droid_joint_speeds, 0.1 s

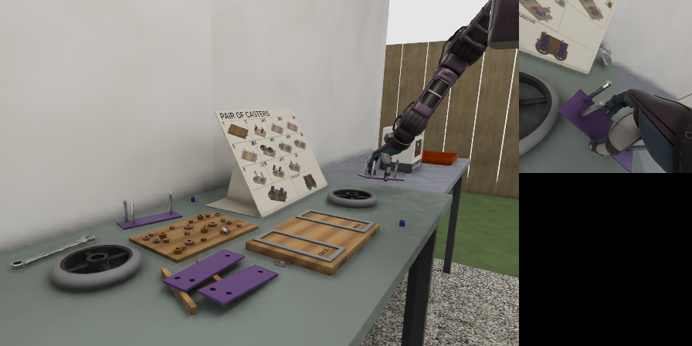R joints 59 62 -120 98 2 -50 130, 400 -342 63, 3 4 -100, 85 -53 0, 45, tips 12 10 105, 20 68 105, 5 68 105, -9 35 47, -18 35 43. Torso joints 863. Base. Camera 67 798 307, 56 -80 -21, -82 -58 1

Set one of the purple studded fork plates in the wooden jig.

[-0.02, 0.00, 0.08, 0.13, 0.35, -0.46, 0.30, 0.62, 0.000, 0.000, 0.000, 0.000, 0.000, 0.000, 0.000, 0.000, 0.000, 0.000, 0.000, 0.000, 0.000, 0.000, 0.000, 0.001, 0.000, 0.000, 0.00]
